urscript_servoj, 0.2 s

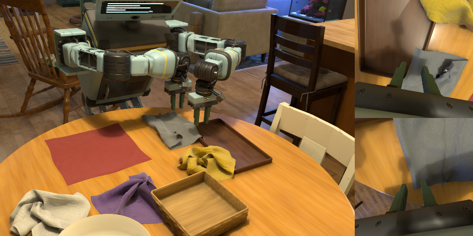R joints 131 -8 -96 100 95 -82 107, 346 124 40, 1 0 -100, 0 -100 0, 30. L joints 129 26 -92 90 94 -90 63, 555 109 72, 0 0 -100, -1 -100 0, 34. Torso joints 290. Base. Camera 1532 -611 717, -75 47 -47, 51 86 5
servoj([2.2854, -0.1399, -1.6792, 1.7478, 1.6528, -1.4308, 1.8762]) # right
rq_move(185) # right
servoj([2.2434, 0.4592, -1.5983, 1.5795, 1.6355, -1.5713, 1.1082]) # left
rq_move(175) # left
set_torso([0.290])
set_base([0.000, 0.000, 0.0000])

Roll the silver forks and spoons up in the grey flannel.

servoj([2.2861, -0.1375, -1.6793, 1.7504, 1.6516, -1.4296, 1.8774]) # right
set_base([0.000, 0.000, 0.0001])
